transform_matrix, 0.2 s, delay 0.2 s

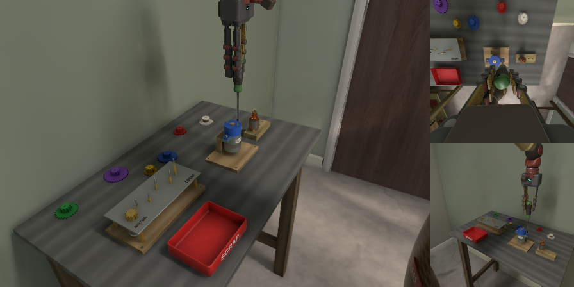R 622 -361 268, 0 0 -100, -23 -97 0, 33. Camera 440 419 550, 26 -80 -55, -96 -29 -3
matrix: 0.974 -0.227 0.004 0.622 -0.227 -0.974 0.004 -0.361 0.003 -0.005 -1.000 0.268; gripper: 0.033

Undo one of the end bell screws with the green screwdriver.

matrix: 0.391 -0.920 0.003 0.621 -0.920 -0.391 0.001 -0.364 0.000 -0.003 -1.000 0.268; gripper: 0.000
